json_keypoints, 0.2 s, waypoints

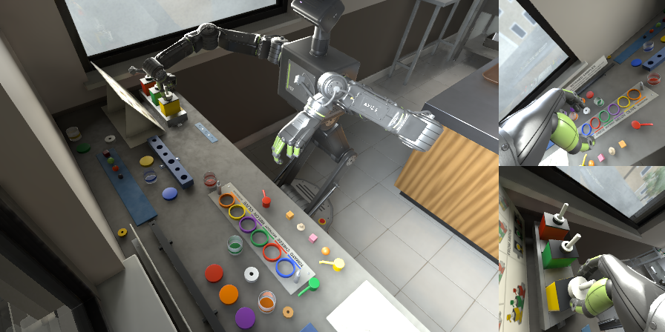R 513 -458 146, -2 0 -100, -63 -78 2, 44, tips 15 18 124, 24 75 125, 6 77 126, -10 43 56, -22 42 51. L 425 328 347, -1 0 -100, -100 0 1, 58, tips 15 -11 124, 24 -83 125, 7 -83 125, -10 -40 66, -22 -39 60. Base. Camera 872 785 962, -38 -57 -73, -83 55 1
{"right": {"points": [515.7, -457.4, 266.1, 533.4, -433.2, 145.6, 493.5, -482.7, 146.6], "thumb": [15.2, 17.6, 124.4], "index": [24.3, 75.1, 125.5], "middle": [6.5, 77.3, 125.7], "ring": [-9.8, 42.5, 56.0], "little": [-22.0, 41.7, 50.6]}, "left": {"points": [426.4, 328.1, 467.3, 386.3, 328.5, 347.7, 463.9, 328.5, 346.9], "thumb": [14.7, -10.6, 124.3], "index": [24.1, -83.2, 125.2], "middle": [6.7, -83.1, 125.3], "ring": [-9.7, -40.1, 65.8], "little": [-21.6, -38.8, 59.6]}, "base": [0.0, 0.0, 0.000]}

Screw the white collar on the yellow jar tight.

{"right": {"points": [516.2, -457.2, 266.1, 526.4, -420.7, 145.5, 500.1, -495.5, 146.7], "thumb": [15.2, 8.6, 124.4], "index": [24.3, 85.1, 125.5], "middle": [6.5, 86.3, 125.7], "ring": [-9.8, 42.5, 59.0], "little": [-22.1, 40.7, 54.6]}, "left": {"points": [426.6, 328.4, 467.1, 386.5, 328.7, 347.6, 464.2, 328.7, 346.7], "thumb": [14.8, -11.2, 124.5], "index": [24.1, -83.4, 125.2], "middle": [6.6, -82.5, 125.3], "ring": [-9.8, -40.0, 65.8], "little": [-21.4, -38.8, 59.6]}, "base": [0.2, -0.1, 0.000]}
